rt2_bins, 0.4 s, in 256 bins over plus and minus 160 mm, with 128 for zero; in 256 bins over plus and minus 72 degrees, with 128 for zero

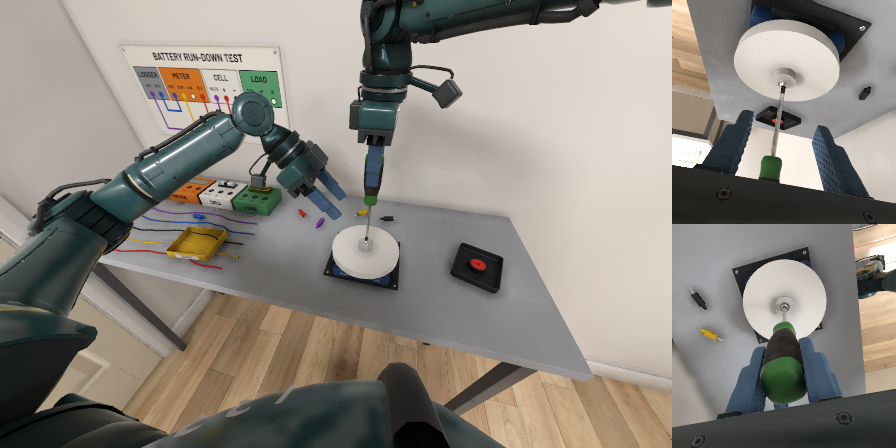R 475 44 1053, 0 0 -100, -100 3 0, 29. L 470 110 982, 6 -65 -76, 100 8 1, 56. Base. Camera 110 21 1243, 74 19 -65, 25 -97 0

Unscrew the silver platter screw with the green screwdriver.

0 126 127 128 129 128 219 255 128 128 128 128 128 128 126 128 128 128
